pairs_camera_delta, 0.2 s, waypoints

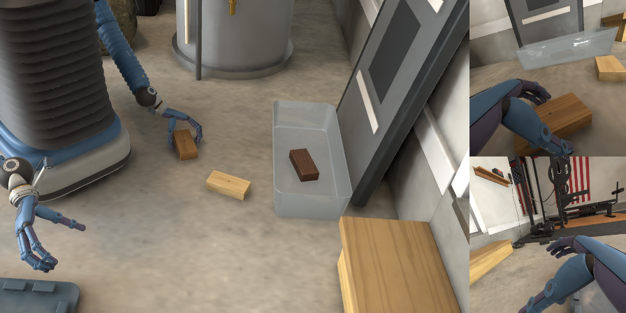R -395 206 1098, 78 61 12, -21 43 -88, 116, tips 15 -27 139, 23 111 142, 6 111 142, -11 112 137. L -200 -55 1857, 21 96 20, -95 25 -19, 95, tips 15 13 142, 23 -96 143, 6 -97 142, -10 -98 138. Camera 1191, 5 -77 -64

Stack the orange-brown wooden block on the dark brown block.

R: position x=+0 y=+0 z=+0 | L: position x=+0 y=+6 z=+3 rotation rx=+0.1 ry=+0.0 rz=+0.1 grip=+1 thumb thumb_x=+0 thumb_y=+1 thumb_z=+0 index index_x=+0 index_y=+0 index_z=+0 ring ring_x=+0 ring_y=+0 ring_z=+0
